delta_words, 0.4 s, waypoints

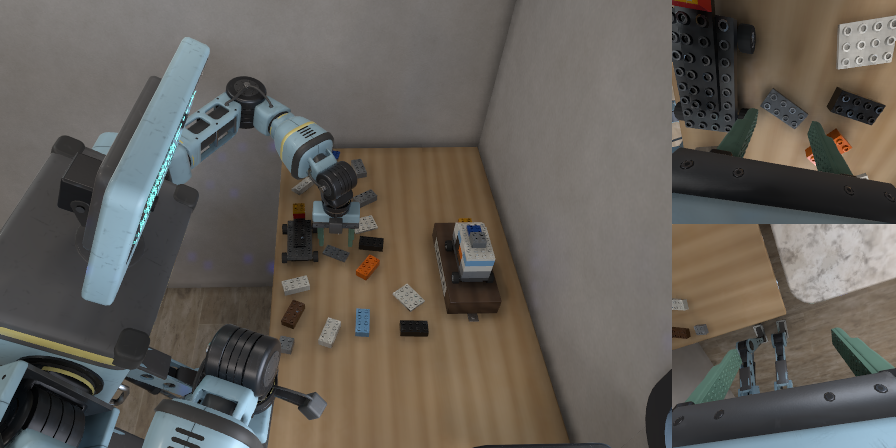R -107 771 295, 0 100 0, -6 0 -100, 110. L 1 1012 859, -1 100 0, 100 1 -3, 62. Base. Camera 1066, 0 74 67, 100 0 0

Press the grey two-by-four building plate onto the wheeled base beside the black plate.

R right 0 L down 7 cw 22
